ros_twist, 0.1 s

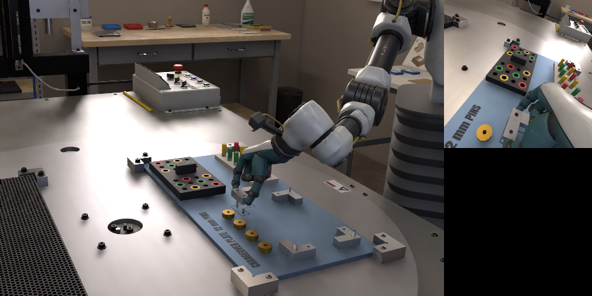R 564 -444 51, 23 -25 -94, -72 -69 0, 29, tips 15 16 124, 15 76 125, 6 45 62, -10 43 56, -22 42 51. Base. Camera 1616 -157 533, -90 -29 -33, -32 95 4

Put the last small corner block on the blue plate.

twist: {linear: {x: -0.001, y: 0.002, z: -0.024}, angular: {x: 0.00, y: 0.00, z: 0.00}}
gripper: {position: 0.014}
thumb: {thumb_x: 0.000, thumb_y: 0.000, thumb_z: 0.000}
index: {index_x: 0.000, index_y: 0.000, index_z: 0.000}
middle: {middle_x: 0.000, middle_y: 0.000, middle_z: 0.000}
ring: {ring_x: 0.000, ring_y: 0.000, ring_z: 0.000}
little: {little_x: 0.000, little_y: 0.000, little_z: 0.000}
cmd_vel: {linear: {x: 0.000, y: 0.000}, angular: {z: 0.00}}
